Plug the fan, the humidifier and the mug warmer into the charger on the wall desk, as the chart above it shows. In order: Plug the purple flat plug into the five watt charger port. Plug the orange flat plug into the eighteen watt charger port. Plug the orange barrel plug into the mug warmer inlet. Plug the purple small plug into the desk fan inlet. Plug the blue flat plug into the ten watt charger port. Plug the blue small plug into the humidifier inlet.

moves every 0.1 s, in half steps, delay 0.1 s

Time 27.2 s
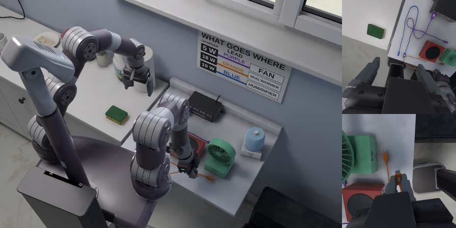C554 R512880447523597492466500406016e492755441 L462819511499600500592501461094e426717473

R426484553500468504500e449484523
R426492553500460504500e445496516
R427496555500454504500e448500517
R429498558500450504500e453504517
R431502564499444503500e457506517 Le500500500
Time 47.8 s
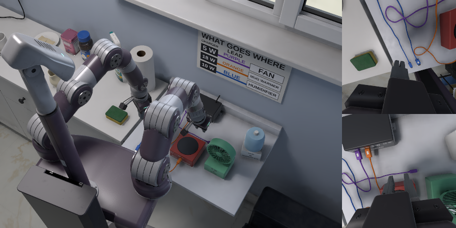C554 R528876499519595523576500435026e503760453 L462864511500600500545500411002e441745489

R521510496502566499500
R519512497501566497500
R518512495501566497500
R516512492501566497500
R514510493501564497500
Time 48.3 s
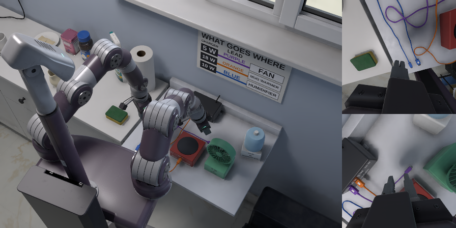C554 R534879498531595507521500402026e500770453 L462864511500600500545500411002e441745489

R511510490501564497500
R510510488501566497500
R508510489501564497500
R507510487502558499500
R503506487502546499500
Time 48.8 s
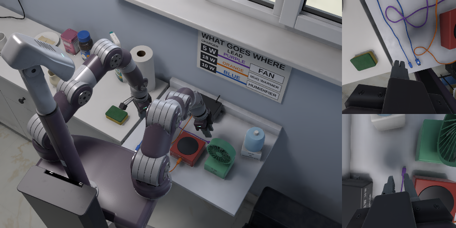C554 R536883495531594487461500408026e501778457 L462864511500600500545500411002e441744489

R502504490499534498500
R499502494499518498500
R499498498500506500500
hold
hold
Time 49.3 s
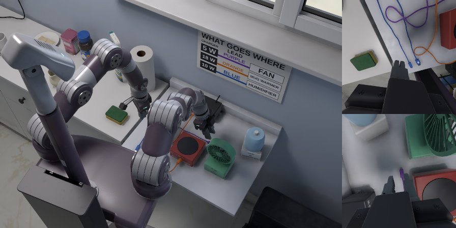C554 R537883494529594481446500416026e502780458 L462864511500600500545500411002e441744489

hold
hold
L499498498
L501498497
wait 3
R499516494502502499500
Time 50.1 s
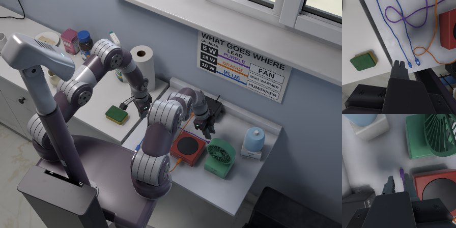C554 R537883494529594481447500415026e502780458 L463864511500600500545500411002e441745488

R501532488
R502536490500502500500
R500534496
R499532498
R496528497
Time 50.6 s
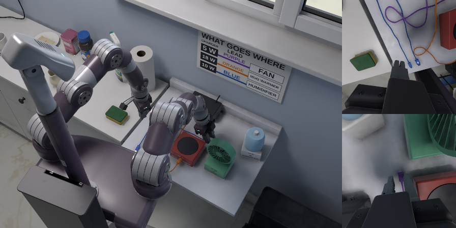C554 R537893492529594481445500416026e503788459 L463864511500600500545500411002e441744488

R497520499
R499514498
R499506498
R498506496500500500474
hold
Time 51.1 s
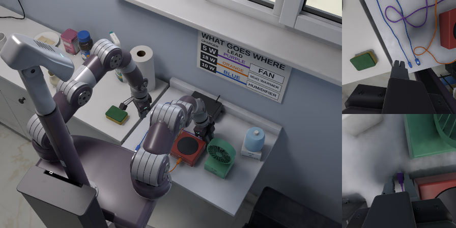C554 R537896492528594480445499417018e503791459 L462864511500600500545500411002e441745488

hold
hold
hold
hold
hold
Re504496509
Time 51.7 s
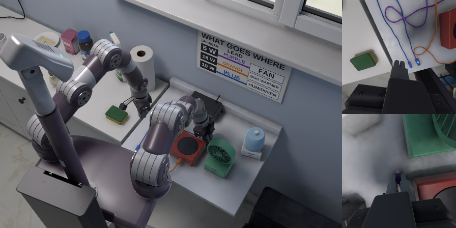C554 R537896492528594481445499416012e503791459 L462864511500600500545500411002e441745489

Re509482522
Re511478526
Re510480524
Re509484522
Re509486522 Le500500500
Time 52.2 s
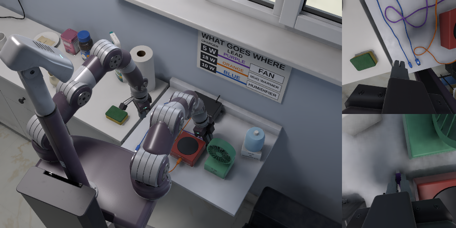C554 R537896492528594481445499416012e505785466 L462864511500600500545500411002e441745488

Re509488522 Le501498502
Re507492519 Le503500501
Re508494516 Le500498500
hold
R503506501502500499500e505498511 Le502500499
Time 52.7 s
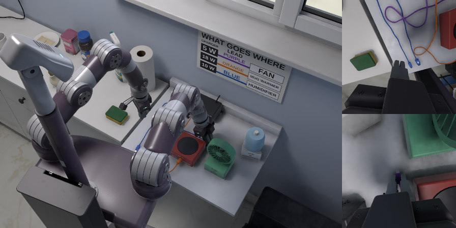C554 R537896492528594480445499416012e507782471 L462864511500600500545500411002e441745489

R501492502502496499500
R498468505502488499500
R491452513499472498500
R484454521499452498500
R480462528498440496500
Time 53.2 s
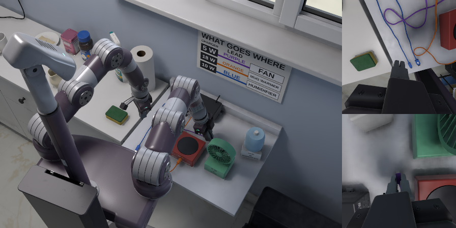C554 R536888496533594488465500406012e506772473 L463864511500600500545500411002e441744488

R478468531498436496500
R475472530499436498500
R473474527499436498500
R467476523499436498500
R464478522501436497500
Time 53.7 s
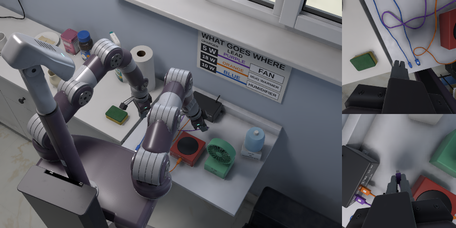C554 R529881505536593509527499404012e500763473 L463864511500600500545500411002e441744489

R462480522502436499500
R458484519500436500500
R454486516499436498500
R453488513501436497500
R450490507502434499500e494494479
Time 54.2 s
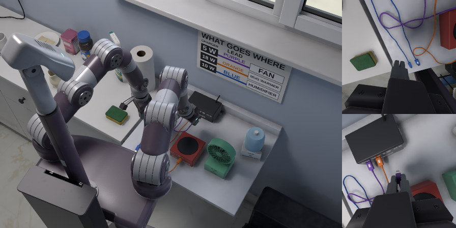C554 R518877511525592530578499437012e497758469 L463864511500600500545500411002e441744489

R445492503500434500500e492500470 Le501504502
R445494494500438500500e489506461 Le501500502
R446496482500442500500e493500472
R445500471500446500500e496492496 Le501504502
R437500455500450500500
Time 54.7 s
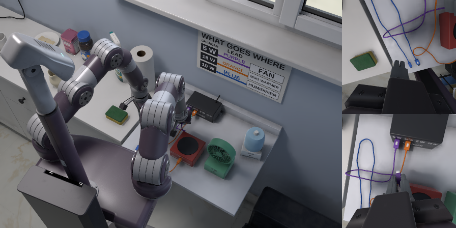C554 R503876508505592539600499490012e494757462 L463864511500600500545500411002e441744489

R435502441498456501500
R438502430498468501500
R444500428498480501500
R448498428496488502500
R455496424496494502500 L504496496502502499500
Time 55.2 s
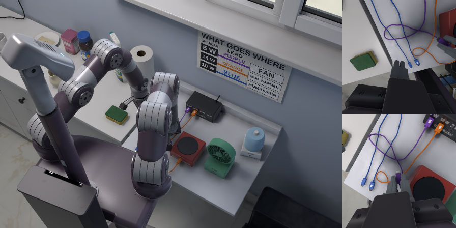C554 R487876490494593537598499517012e489753459 L463864511500600500545500411002e441744489

R469496420496502502500 L528490484503510496500
R486496418496508500500 L554482469504518491500
R511496419497514499500 L580472455504528487500
R536496424497520499500 L599466443505536484500
R557496436496524500500 L610464438504538480500
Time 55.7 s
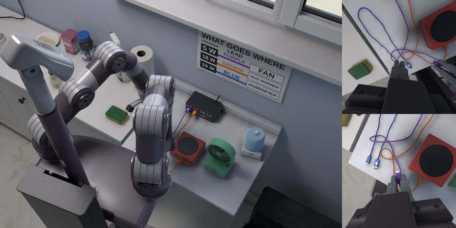C554 R487875468497594535600500508012e489751453 L480858502509600503526501403002e448741479

R569498445496526500500 L612464437503538479500
R574500452497524499500 L612464437501540479500
R576502455498524496500 L611464435499540480500
R577504457498526496500 L613464435498540479500
R580506458499528498500 L612464433495540478500
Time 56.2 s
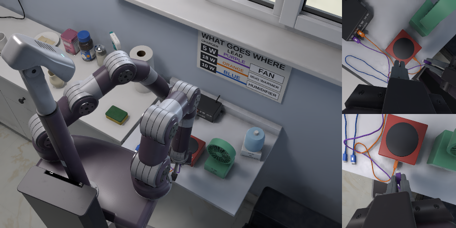C554 R507875454505594533599501485012e510752444 L511849484527596498489501401002e455740466

R580508460499526498500 L612468433494540479500
R580512460499526498500 L612472433494540479500
R579516461499528498500 L608480435491538478500
R580518462498528496500 L598488437490536480500
R578524463498526496500 L576496451492530484500
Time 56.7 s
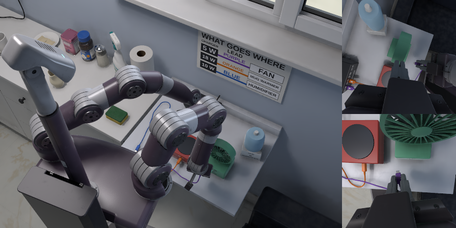C554 R528879444513594531592501460012e527755430 L540843465539590479454500411002e464752460

R573526463499524498500 L550500466494520487500
R561520469499520498500 L522500482
R545514478501516497500 L506498495498502496500
R525506487
R507500496499504498500
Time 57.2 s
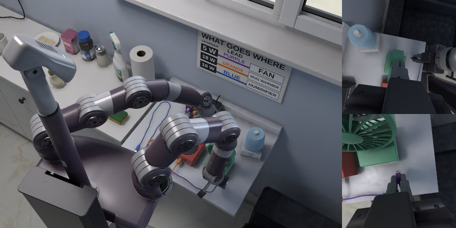C554 R543885437518594529584501446012e535761421 L548843461541587473446500416002e466759459

hold
hold
hold
hold
L496496500
hold
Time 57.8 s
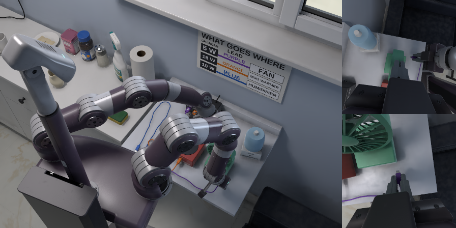C554 R543885437519594529584500445012e535760421 L548843461541587473446500416002e466759459

hold
hold
R496500502 L496500497
R485508514 L497510504
R471514528 L499520507
R464516536 L499520507
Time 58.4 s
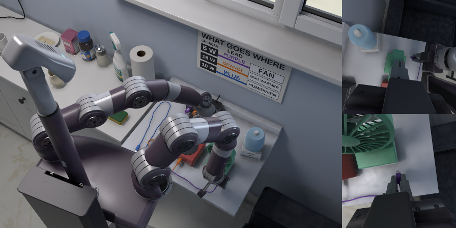C554 R541886439518594528584500445012e533763426 L548845462541587473446500416002e466762460

R465518538 L497516504
R474514533 L497508499
R487508527
R495504516
hold
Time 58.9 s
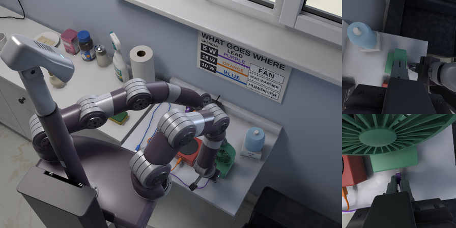C554 R535890448519594528584500445012e528766435 L548847462542587473446500416002e466763460

hold
hold
R503498501 L497512499
R505498502 L497514499
R504498504
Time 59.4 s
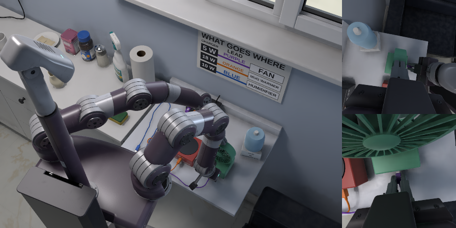C554 R535890448518594529584500446012e528767434 L548847462542587473446500416002e466764460

R507498510 L497516499
R509498513
R511498517
R510498515
hold
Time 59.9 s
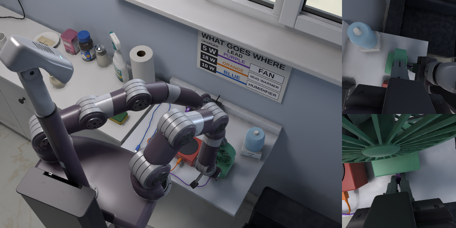C554 R536890449518594528584500445012e528766435 L548847462542587473446501416002e466764460

hold
R509498513
R511498517
hold
hold
hold
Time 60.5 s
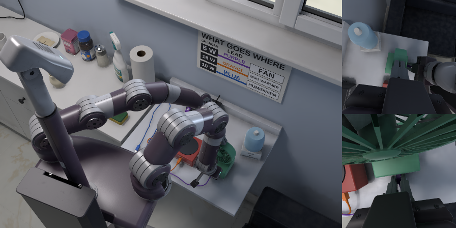C554 R536890450518595527584500445012e528766436 L548847463542587474446501416002e466764460

R504498507
R500498500
R499498498
hold
hold
R498498501500500500515
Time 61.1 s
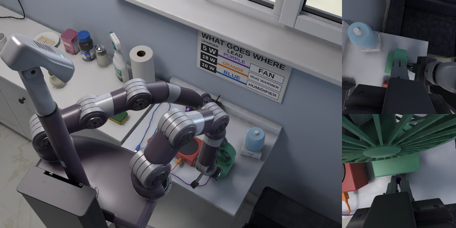C554 R536890450519594529584500446012e528766435 L548847463542587473446500416002e466764460

R498498501500500500510
hold
hold
L495502498
L493478499
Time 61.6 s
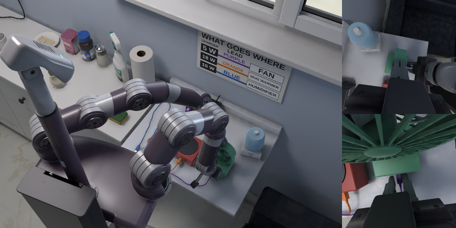C554 R536890450518594529584500446022e528766435 L548847463542587473446500416002e466763460

R496486496 L470462502502500504500
R488460490 L428464509505500506500
R476446496499486498500 L393476514508500512500
R458446514497464499500 L379484518509500513500
R445456532498446501508 L374490521508502516500
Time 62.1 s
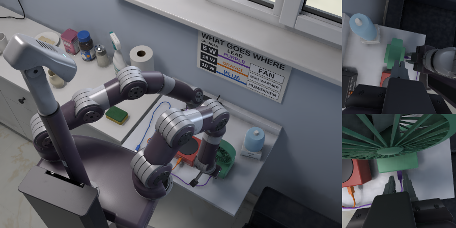C554 R533882449517594529588499453022e525756435 L531840466537590477446501416002e459742461

R437468543496438502500 L375492523508502516500
R434476547496436502500 L377490522508500516500
R431480546498434501500 L374490521509500518500
R432484543498432501500 L373490519509500518500
R437490539498432501500 L373490519509502518500
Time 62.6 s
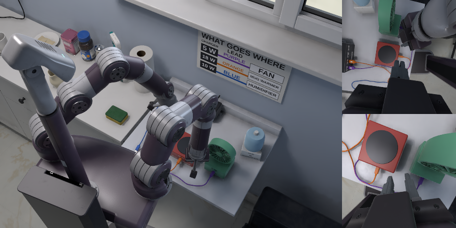C554 R516874461498595531600499510030e516749444 L498838472525596485446500416002e446726463

R438494533500434500500 L373492519509502518500
R443498529501434502500 L374492521510500515500
R445500525501434502500 L374490521510500515500
R447502520500434500500 L373490519509500518500
R450504516500434500500 L377490519509500518500
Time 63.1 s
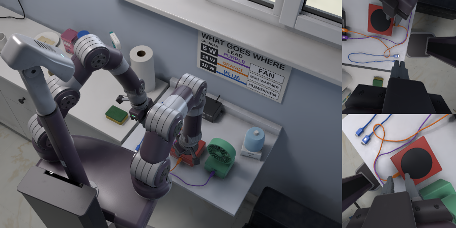C554 R500874470480595523574500567030e509749454 L464836479512599493446501416002e431715465

R452504515501434502500 L382492519508500516500
R453504513501434502500 L400494514506500513500
R454506512501436502500 L427494510505500511500
R455508513501436502500 L454496507504500509500
R455508513501436502500 L480498501
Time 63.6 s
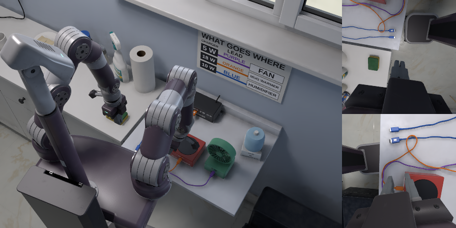C554 R487875474469595506520500598030e502751466 L438834483501600499446500416002e422711467

R458508514501436502500
R458506514501436502500
R458506514501434502500
R459508516501434502500
R462510517500436500500
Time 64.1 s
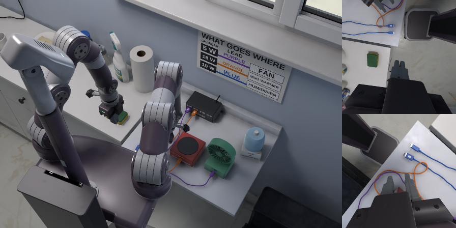C554 R475878478470594486458500591030e489755473 L437834483499600500446500416002e422711467

R463510516500436500500
R465512515500438500500
R470516515500440500500
R477516512500450500500
R484512508500466500500
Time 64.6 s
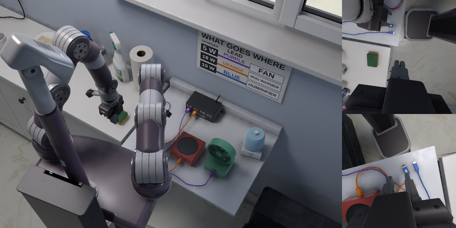C554 R466882482483594471414501551030e476762476 L437834483499600500446500416002e422711467

R489508505501478502500
R494502501501490502500
hold
R501498497
hold
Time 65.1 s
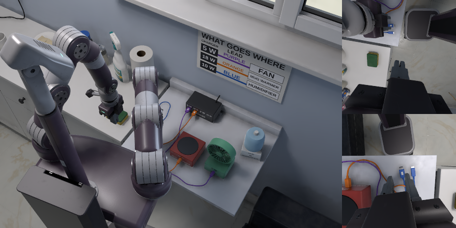C554 R464884483487594469408500539030e474764476 L437834483499600500446500416002e422711467

hold
hold
hold
R502498499 L502500499
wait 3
R488522499500496500500
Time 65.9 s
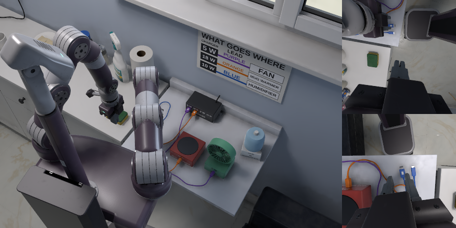C554 R465883483487594469408500539030e474764476 L437834484499600500446500416002e422711467

R479542499500494500500
R483546497
R492542497502498499500
R499534498
R501524497
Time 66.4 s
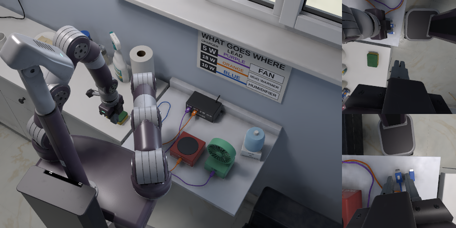C554 R461894483488594468407500536030e471775477 L437834484500600500446500416002e422711467

hold
R499506498500500500470
hold
hold
hold
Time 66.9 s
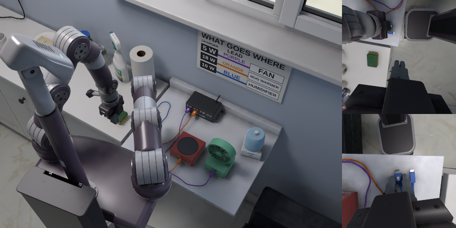C554 R461896484488594468407500535016e471776477 L437834484500600500446500416002e422711467

hold
hold
R494484501
R485462505 L499498498
R480444510
R482442509500502500500
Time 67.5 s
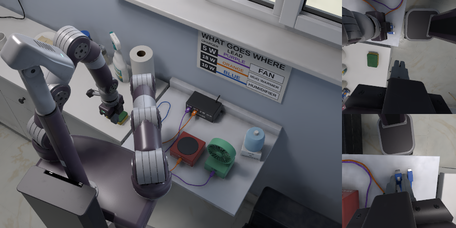C554 R459891485488594468407500536016e469770477 L437834484499600500446500416002e422711467

R496448513500516500500
R512458519498532501500
R530476523498548501500
R543494523500560500500
R550498524501564502500
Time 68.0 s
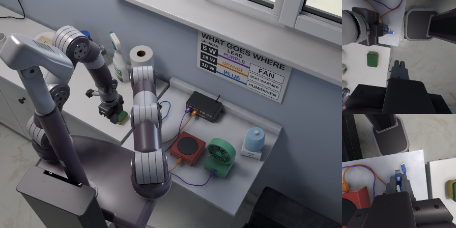C554 R462880491480594473421501561016e477763476 L437834484500600500446500416002e422711467

R550498524503566501500
R550498524502566499500
R549498522500564500500
R548496525500564500500
R551496526502564499500
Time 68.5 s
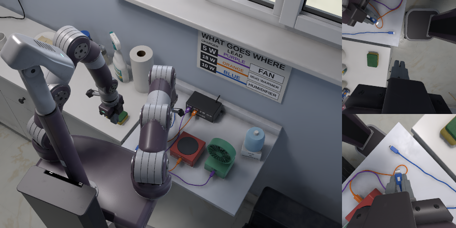C554 R476880498467594490473500596016e492762475 L437834483500600500446500416002e422711467

R553496525502566499500
R550496524502566499500
R550496524502564499500
R551498521500564500500
R551496521500566500500
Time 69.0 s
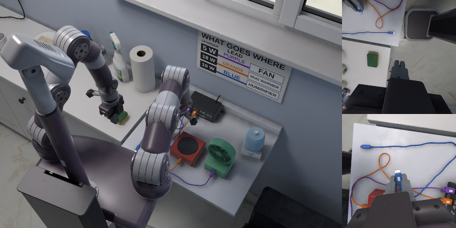C554 R490880506468594512535500594016e501761472 L437834483499600500446500416002e422711467

R554496522502566499500e526494498 Le500500500
R555496520502564499500
R553498516502564499500
R553496516502566499500
R555496515502566499500
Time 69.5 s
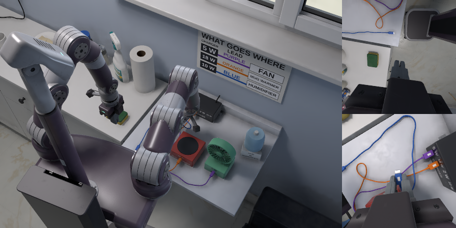C554 R505879512482594528584500554016e507759471 L437834484499600500446500416002e422711467

R555496511500564500500
R554498509500564500500
R553500507502566499500
R549502504502562499500
R535502503500544500500
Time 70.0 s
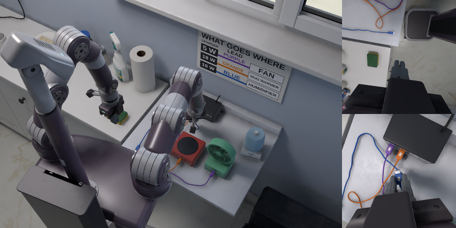C554 R521880515502594534600500494016e509761470 L437834484499600500446500416002e422711467

R519502502499526498500
R513500503499520498500
R512500501500520500500
R512502501500520500500
R515502504502518499500
